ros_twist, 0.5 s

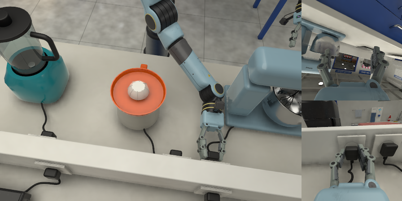R 684 -359 82, 71 -70 -2, -70 -71 0, 35. L 592 257 99, 68 -48 -55, 43 87 -23, 104. Camera 705 -648 739, -38 34 -86, 61 79 5

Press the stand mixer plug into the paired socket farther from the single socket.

right_twist: {linear: {x: 0.024, y: -0.023, z: 0.000}, angular: {x: 0.00, y: 0.00, z: 0.00}}
right_gripper: {position: 0.020}
left_twist: {linear: {x: 0.000, y: 0.001, z: -0.001}, angular: {x: 0.00, y: 0.00, z: 0.00}}
left_gripper: {position: 0.104}
